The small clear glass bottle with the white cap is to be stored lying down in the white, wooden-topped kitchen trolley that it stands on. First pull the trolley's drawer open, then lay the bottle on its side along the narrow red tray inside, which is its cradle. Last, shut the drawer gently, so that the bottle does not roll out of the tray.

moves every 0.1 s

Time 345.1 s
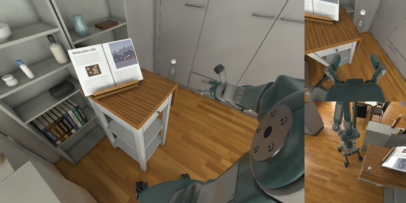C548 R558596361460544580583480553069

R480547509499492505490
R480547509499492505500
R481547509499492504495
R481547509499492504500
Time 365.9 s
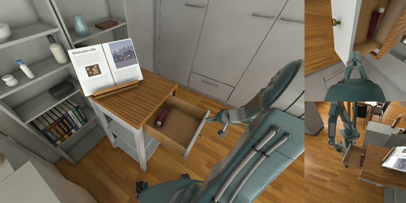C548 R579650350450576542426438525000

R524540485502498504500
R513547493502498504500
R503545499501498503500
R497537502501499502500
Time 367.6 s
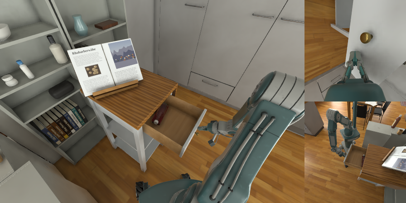C548 R573676355444571542429432520000

R466498523
R465498524
R464497524
R464497524
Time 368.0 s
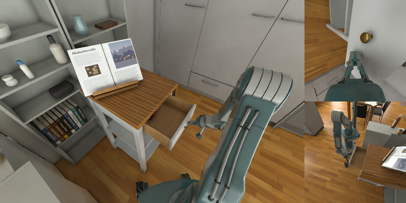C548 R560676364444571542429432520000

R464497524
R464498525
R464498525
R464498525
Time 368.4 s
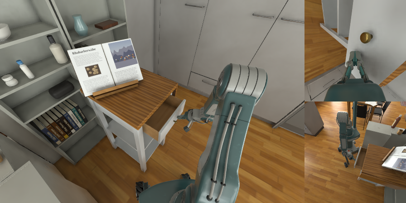C548 R546676375444571542429432520000

R464497524
R466497523
R467497522501500501500
R472498519
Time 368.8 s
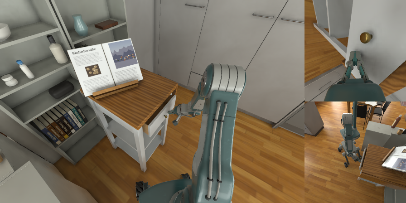C548 R532675385444571542429432521000

R477498516
R483498512
R487497508
R492497505
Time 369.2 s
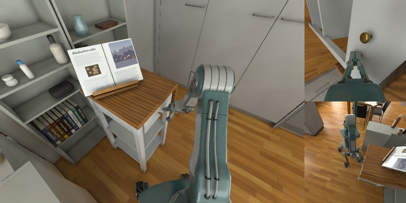C548 R521672389443571541429432519000

R495498503
R497498502
R497498502
hold
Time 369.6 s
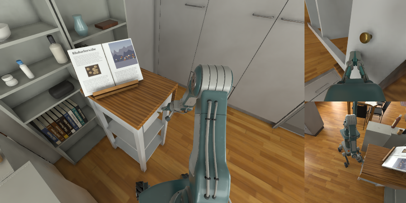C548 R520672390443571541429432519000

R498498501
R498498501
R497498502
hold
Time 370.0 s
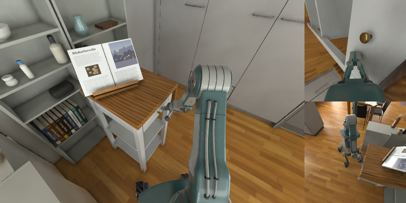C548 R520672390443571541429432519000

R498498501
R498498501
hold
R498498501
R497498502
hold
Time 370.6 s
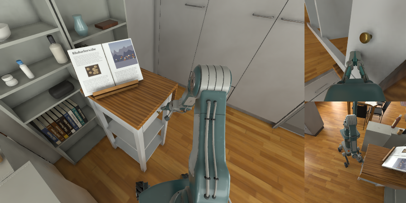C548 R519672391443571541429432519000

hold
R504495497
R512491491500500500531
R522487484
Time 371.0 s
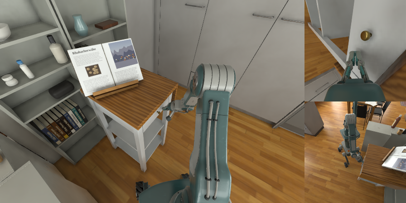C548 R522670388443571541429432519006

R528485479500500500540
R528485479500500500540
R524486482500499500538
R518490487
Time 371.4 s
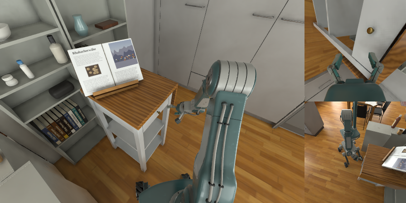C548 R534664380443571541429432519067

R512493491
R506496495
hold
hold
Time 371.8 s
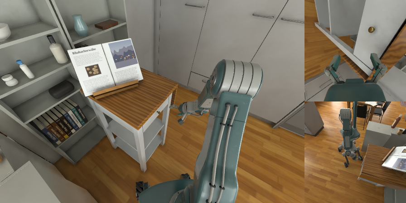C548 R536663379443571541429432519070

hold
hold
hold
hold
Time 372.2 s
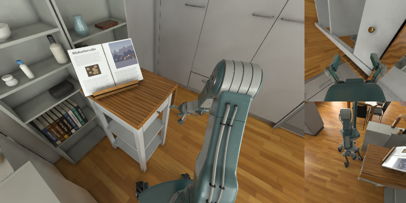C548 R536663379443571541429432519070

hold
hold
hold
hold
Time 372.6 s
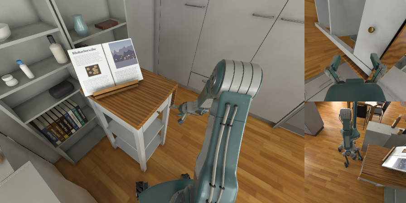C548 R536663379443571541429432519070

done
